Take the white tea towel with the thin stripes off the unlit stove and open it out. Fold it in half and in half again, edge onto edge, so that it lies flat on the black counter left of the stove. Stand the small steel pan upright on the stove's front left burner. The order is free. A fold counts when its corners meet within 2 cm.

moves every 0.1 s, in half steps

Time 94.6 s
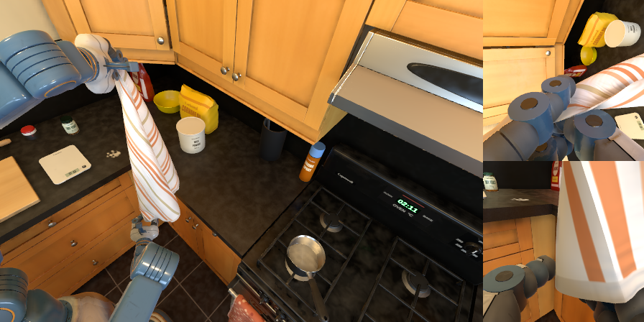C548 R409738371478510597598500522012t500483616i515520617m485515618e451664297 L427568375499542591509590458000t500497612i524502614m476504613e368590307

Rt500505500i500495500m500493502
Rt500505500i500495500m500492500
Rt500505500i500494502m500492497
Rt500506500i500493503
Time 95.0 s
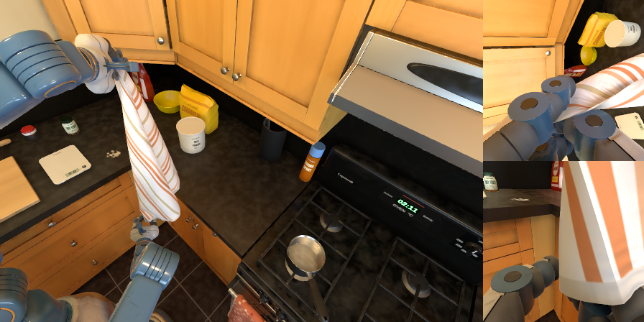C548 R409738371478510597598500522001t500488616i515515619m485509620e451664297 L427568375499542591509590458000t500497612i524502614m476504613e368590307

Rt500506499i500492500
Rt500506500m500497499
Ri500494498m501500500
Rt500501499m501501500
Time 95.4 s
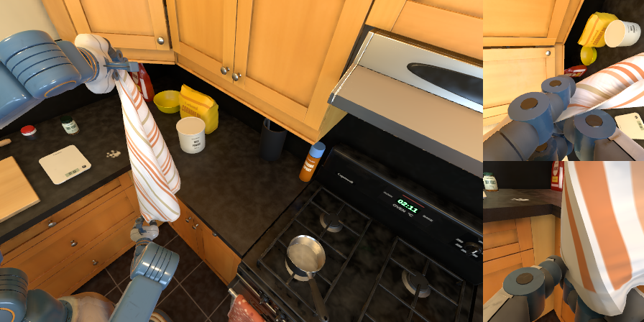C548 R409738371478510597598500522000t500492618i515509620m484507619e451664297 L427568375499542591509590458000t500497612i524502614m476504613e368590307

Rm501502501
hold
hold
Rt500502499i499501500
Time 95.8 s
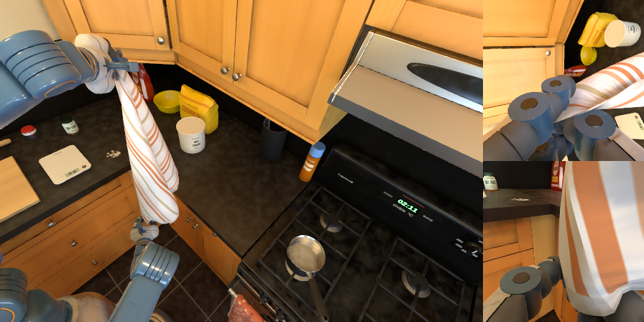C548 R409738371478510597598500522000t500491617i516507619m484509620e451664297 L427568375499542591509590458000t500497612i524502614m476504613e368590307

Rt500509495i499497498m500494497
Rt500515489i500490494m500488493
Rt500519484i499485490m500483489
hold
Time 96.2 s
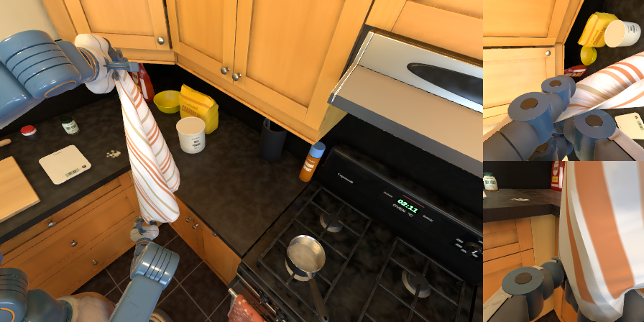C548 R409738371478510597598500522000t500495614i517506618m483506619e451664297 L427568375499542591509590458000t500497612i524502614m476504613e368590307

Rt500516487m502486491
R501498497i497487492
R516492488498500496500t500514488 L494504505500504500500
R535482475498500490500 L487512510498508501500
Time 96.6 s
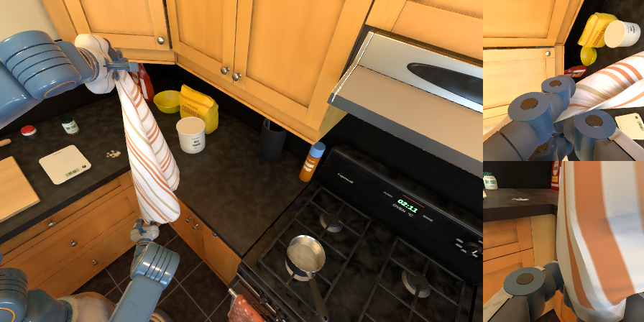C548 R411737369478511597598499522000t500498613i520505618m481505618e452663297 L427568376500542591508590458000t500497612i524502614m476504613e367590307

R555472461495500485500 L480520514498512501500
R570466450496500482500t500513489 L475526518498518501500
R578462444495500480500 L474528521497520503500
R580460443495500480500 L474530521497520503500
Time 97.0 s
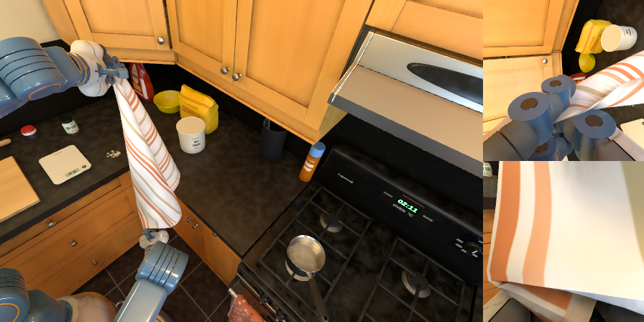C548 R425730359480517596597487522000t500500611i521502616m479502616e460649292 L422574380510544589502590456000t500497612i524502614m476504613e356589302

R580460445495500480500t500510491m506491494 L473530523498518501500
R580460445493500479500 L472530521498518501500
R579456446493500479500 L471532522497520503500
R580450448495500480500 L471534524497520503500
